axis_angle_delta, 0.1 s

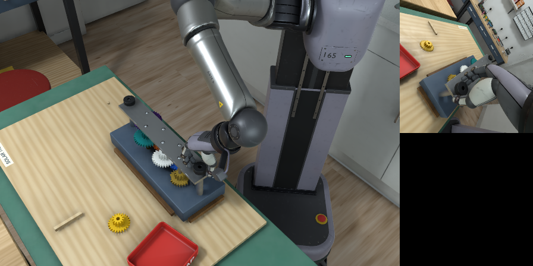R 448 -316 1013, 0 0 -100, -51 -86 0, 36, tips 13 15 105, 20 64 106, 5 63 105, -8 34 55. Base. Camera 1004 -264 1730, -67 -6 -74, -10 99 1

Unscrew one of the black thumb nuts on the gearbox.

position: 0.1 0.0 -0.1; rotation: 0.04 0.02 1.00 1.4; gripper: 2.5; thumb: 0.0 0.6 -0.1; index: -0.1 -0.6 -0.1; middle: 0.0 -0.5 0.0; ring: 0.0 0.0 0.0
base: 0.0 0.0 0.0
